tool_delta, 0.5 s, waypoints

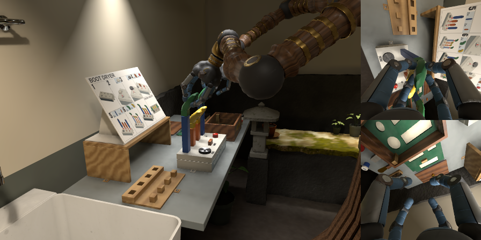R 175 287 1619, -45 84 31, -88 -48 2, 70, tips 0 -45 178, 45 0 179, 0 44 179, -45 0 179. L 38 246 1144, -51 84 19, -80 -39 -45, 33, tips 0 27 178, 27 0 179, 2 -26 178, -27 1 178. Base. Camera 555, -1 28 96, 100 3 0

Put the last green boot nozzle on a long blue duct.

R500500500500500500499t500500500i500500500m500500500r500500500 L500500501500500500517t500512500i513500499m499488500r489499500 B500500500
